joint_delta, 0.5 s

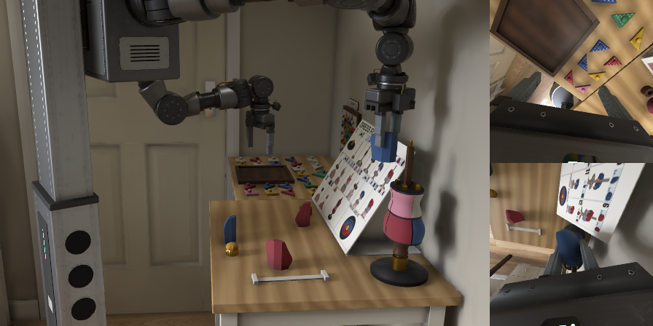R joints 101 59 -115 91 -75 6 35, 502 -488 294, 0 1 -100, 100 -7 0, 31. L joints 28 -7 -12 78 -1 -107 15, 570 134 141, 0 0 -100, 0 -100 0, 110. Torso joints 882. Base. Camera -397 -1294 556, 52 81 -26, 84 -53 1

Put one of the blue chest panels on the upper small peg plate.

R470510509347500518583495 L500500500501500500500500 B500500500
